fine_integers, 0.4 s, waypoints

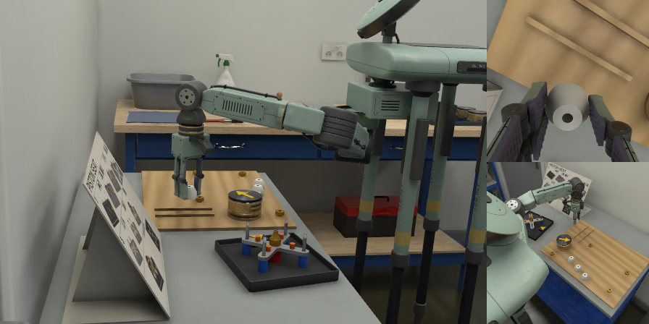R 730 170 951, 0 0 -100, -87 -49 0, 38. Base. Camera 874 1636 1415, -18 -95 -25, -98 18 5
72995,16996,95121,27083,-15874,56,3816,0,0,0

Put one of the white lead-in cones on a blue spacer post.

69940,22624,98121,28580,-13097,-34,2832,18,19,1
